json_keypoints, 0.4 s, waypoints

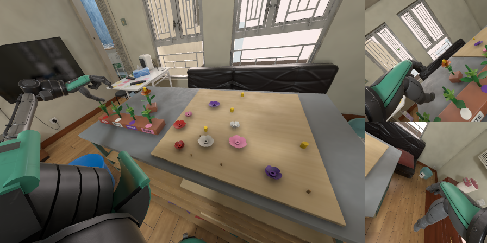R 482 -323 1134, 0 0 -100, 100 0 0, 96, tips 15 -12 123, 21 106 124, 4 106 125, -13 107 122, -28 104 102. L 268 727 1019, 59 -2 -81, -81 2 -59, 57, tips 15 -11 124, 24 -83 126, 6 -83 125, -10 -40 66, -21 -39 60. Base. Head 45 30. Camera 165 64 1216, 49 61 -62, 69 -71 -16
{"right": {"points": [481.9, -322.6, 1254.1, 423.8, -322.6, 1134.2, 539.8, -322.6, 1134.1], "thumb": [14.9, -12.0, 123.1], "index": [21.1, 105.6, 124.2], "middle": [3.9, 106.3, 125.3], "ring": [-12.5, 106.7, 121.6], "little": [-28.1, 104.4, 102.2]}, "left": {"points": [198.2, 729.9, 1116.0, 237.1, 728.2, 996.1, 299.8, 726.5, 1041.4], "thumb": [14.7, -10.7, 124.1], "index": [23.5, -82.8, 125.6], "middle": [6.1, -83.2, 125.0], "ring": [-9.8, -40.0, 65.9], "little": [-21.4, -39.1, 59.8]}, "base": [0.0, 0.0, 0.000], "head": [0.784, 0.518]}

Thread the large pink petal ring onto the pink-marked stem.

{"right": {"points": [482.2, -322.9, 1254.0, 424.1, -322.8, 1134.1, 540.1, -322.8, 1134.0]}, "left": {"points": [293.0, 609.3, 1121.9, 316.4, 609.2, 998.0, 382.0, 589.4, 1034.9], "thumb": [14.8, -10.3, 124.0], "index": [23.5, -83.1, 125.6], "middle": [6.0, -83.5, 125.1], "little": [-21.1, -39.1, 59.9]}}
